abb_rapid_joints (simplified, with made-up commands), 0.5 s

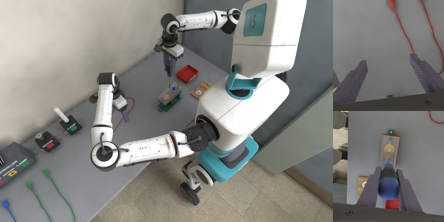R joints 116 2 -88 74 -66 99 -22, 424 51 293, 0 1 -100, 99 11 0, 29. L joints 115 69 -104 105 -80 96 -51, 426 367 185, 0 0 -100, 100 6 0, 87. Torso joints 385. Base. Camera -112 483 1006, 42 -32 -85, -62 -78 -2
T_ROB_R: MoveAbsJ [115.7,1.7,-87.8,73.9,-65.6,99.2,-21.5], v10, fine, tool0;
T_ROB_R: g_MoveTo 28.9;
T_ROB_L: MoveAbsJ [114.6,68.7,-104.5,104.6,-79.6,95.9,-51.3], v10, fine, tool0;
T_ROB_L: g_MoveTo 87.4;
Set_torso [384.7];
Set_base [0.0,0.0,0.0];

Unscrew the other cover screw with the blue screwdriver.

T_ROB_R: MoveAbsJ [120.8,9.2,-96.0,79.9,-59.2,94.5,34.2], v100, fine, tool0;
T_ROB_R: g_MoveTo 0.0;
T_ROB_L: MoveAbsJ [114.5,68.7,-104.5,104.7,-79.7,95.8,-51.2], v10, fine, tool0;
Set_base [-0.1,0.0,0.0];
